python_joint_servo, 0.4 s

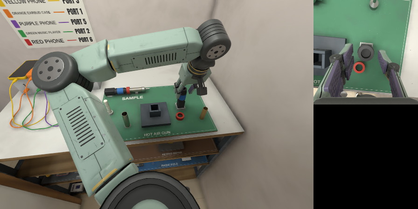R joints -37 107 69 123 83 100 86, 621 -170 939, 33 4 -94, 9 -100 -1, 48. Torso joints 572. Camera 234 -10 1300, 67 -8 -74, -12 -99 0
arm.servo_j([-0.638, 1.869, 1.197, 2.151, 1.455, 1.741, 1.500])
arm.gripper.move(0.048)
torso.move(0.572)

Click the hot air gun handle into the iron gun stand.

arm.servo_j([-0.645, 1.822, 1.280, 2.170, 1.538, 1.685, 1.504])
